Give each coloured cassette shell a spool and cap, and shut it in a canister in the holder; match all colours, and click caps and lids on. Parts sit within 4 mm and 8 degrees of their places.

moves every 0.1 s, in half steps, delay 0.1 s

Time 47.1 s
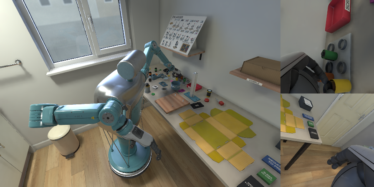C534 R493624329500600500593500462096t515488623i521606624m504606625e399581344 L588683589509590542402500521007t518469606i518438608m507455563e517584559

Lt500502500
L500498500t500503500i500498500
L500494500t500503500i500497500
L500482500i500496500m500500502
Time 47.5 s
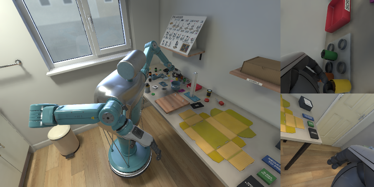C534 R493624329500600500593500462096t515488623i521606624m504606625e399581344 L588682589509590542402500521010t518471606i518437608m507455563e517584559

L500470504500502500500t499502500i499497500m500501506
L506466522500508500500t499502500i499497500
L512472546500512500500m500500506
L519482566500516500500m500500506
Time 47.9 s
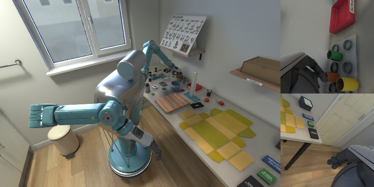C534 R493624329500600500593500462096t515488623i521606624m504606625e399581344 L589677590510590542403500524014t518474606i517433608m507456568e512584561

L521490575500520500500e463600550
L524498579500520500500
L524506579501520498500
L520514564501518498500
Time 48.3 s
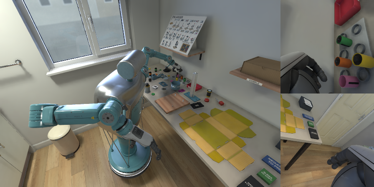C534 R493624329500600500593500462096t515488623i521606624m504606625e398581344 L593675606515590540407500536016t517475606i517431608m507456573e504603571

L513518542503514499500
L506516522502508501500
L503508510
hold
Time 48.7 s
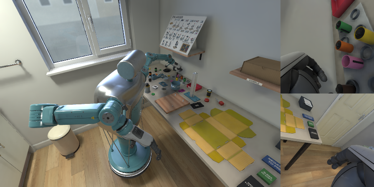C534 R493624329500600500593500462096t515488623i521606624m504606625e398581344 L597678615520590538411500546016t517475606i517431608m507456574e511615572

hold
hold
L500508504
L502516505503498499500
L503524503
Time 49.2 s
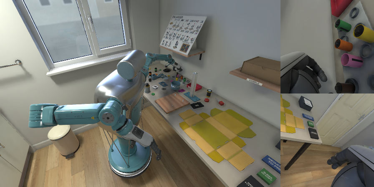C534 R493624329500600500593500462096t515488623i521606624m504606625e399581344 L597679616520590538411500546016t517475606i517431608m507456574e512616571

L501526503t500497500i500503500
L499522502t500495500i500505500
L500516500i500505500
L500508500i501505500
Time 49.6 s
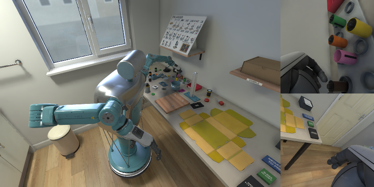C534 R493624329500600500593500462096t515488623i521606624m504606625e399581344 L597684617520590539411500545012t517472606i517434608m507456574e513618571

L500504500t500498500i501505500
Lt500503500i500501500
Lt500500499i500502498m500500499
Lt501497498i501504497m500500497
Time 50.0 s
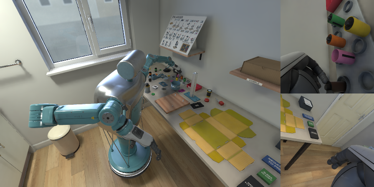C534 R493624329500600500593500462096t515488623i521606624m504606625e398581344 L597685617520590539411500545009t517471607i518438608m507456574e513619571

Lt501495498
L500500500t501495499i501505499m500500497
Lm500500497
L500498500m500500497
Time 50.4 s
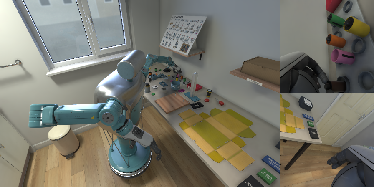C534 R493624329500600500593500462096t515488623i521606624m504606625e399581344 L597685617520590539411500545007t518469606i518438608m507456570e513619571

L500486500i501506497m500500497
L499470497
L497456486499498497500t500494497i501507497m500500497
L496450468499494493500e456466508
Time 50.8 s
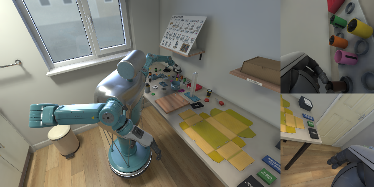C534 R493624329500600500593500462096t515488623i521606624m504606625e399581344 L597682617520590539411500545007t518470607i518439608m507456567e512617571

L493448452495492491500m500500497e446460506
L493452443493492491500e448454501
L495468448497494497500e472452495
L498488462500496504500m500499499
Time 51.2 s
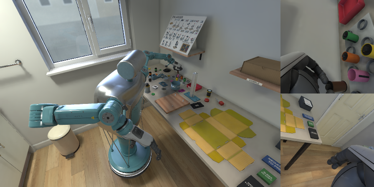C534 R493624329500600500593500462096t515488623i521606624m504606625e399581344 L595670606523590538408507540007t518469607i518439608m507456563e501606572

L500502478503496510500
L501506492503498510500
L501504498
hold
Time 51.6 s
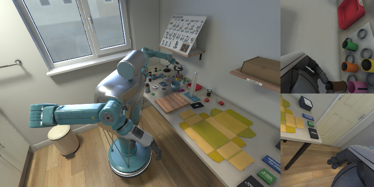C534 R493624329500600500593500462096t515488623i521606624m504606625e399581344 L595670602517590540407501538007t518469607i518439608m507455563e503602571

hold
L498510499
L497520501502500501500
L497522501
